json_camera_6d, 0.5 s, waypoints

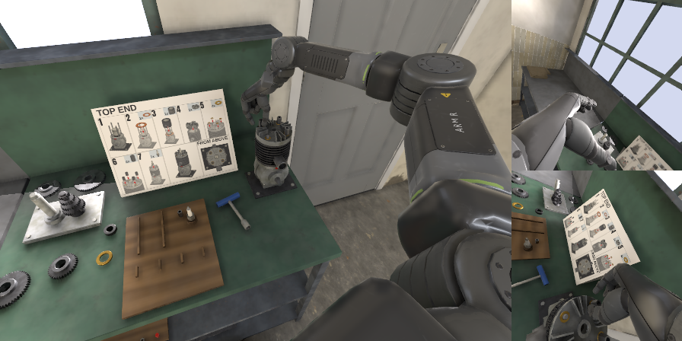R 5 -148 732, 11 74 67, -89 -23 40, 12, tips 12 27 125, 15 64 126, 6 43 74, -10 41 65, -22 40 59. L -453 51 4, 7 -33 94, 100 9 -4, 96, tips 15 12 123, 21 -106 124, 4 -106 125, -13 -107 122, -28 -104 102. Base. Head -34 45. Camera 1471, 0 -70 -71
{"right": {"position": [0.005, -0.148, 0.732], "rotation": [-0.442, 0.639, -0.630, -0.890, -0.225, 0.397], "gripper": 0.012, "thumb": [0.012, 0.027, 0.125], "index": [0.015, 0.064, 0.126], "middle": [0.006, 0.043, 0.074], "ring": [-0.010, 0.041, 0.065], "little": [-0.022, 0.040, 0.059]}, "left": {"position": [-0.453, 0.051, 0.004], "rotation": [0.068, -0.939, -0.338, 0.996, 0.086, -0.039], "gripper": 0.096, "thumb": [0.015, 0.012, 0.123], "index": [0.021, -0.106, 0.124], "middle": [0.004, -0.106, 0.125], "ring": [-0.013, -0.107, 0.122], "little": [-0.028, -0.104, 0.102]}, "base": [0.000, 0.000, 0.000], "head": [-0.587, 0.791]}

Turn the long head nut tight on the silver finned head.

{"right": {"position": [0.016, -0.163, 0.745], "rotation": [-0.444, 0.639, -0.628, -0.889, -0.229, 0.396], "gripper": 0.009, "thumb": [0.015, 0.030, 0.124], "index": [0.015, 0.063, 0.125], "middle": [0.007, 0.044, 0.074], "ring": [-0.010, 0.041, 0.065], "little": [-0.022, 0.040, 0.059]}, "left": {"position": [-0.454, 0.053, 0.002], "rotation": [0.067, -0.938, -0.340, 0.996, 0.086, -0.039], "gripper": 0.096, "thumb": [0.015, 0.012, 0.123], "index": [0.021, -0.106, 0.124], "middle": [0.004, -0.106, 0.125], "ring": [-0.013, -0.107, 0.122], "little": [-0.028, -0.104, 0.102]}, "base": [0.000, 0.000, 0.001], "head": [-0.586, 0.791]}
